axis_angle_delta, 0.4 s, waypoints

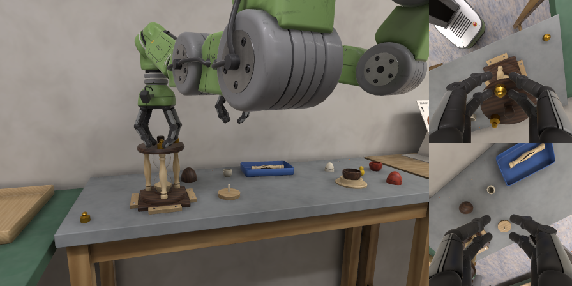R 592 -175 227, 0 1 -100, -82 -58 0, 32, tips 19 -24 146, 18 24 146, -18 24 146, -18 -23 146. L 549 122 192, 0 0 -100, 73 69 0, 28, tips 18 22 146, 18 -22 146, -18 -22 147, -18 22 147. Base. Camera -131 440 334, 79 -58 -20, -60 -80 -1

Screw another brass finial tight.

right position: 0.0 -0.1 -0.1; gripper: 3.2; thumb: 0.0 -0.1 0.0; index: 0.0 0.0 0.0; middle: 0.0 -0.1 0.0; ring: 0.0 0.1 0.0
left position: -0.5 -1.5 0.0; rotation: 0.00 0.01 1.00 55.7; gripper: 2.7; thumb: 0.0 0.0 0.0; index: 0.0 0.0 0.0; middle: 0.0 0.0 0.0; ring: 0.0 0.0 0.0
base: 0.0 0.0 0.0
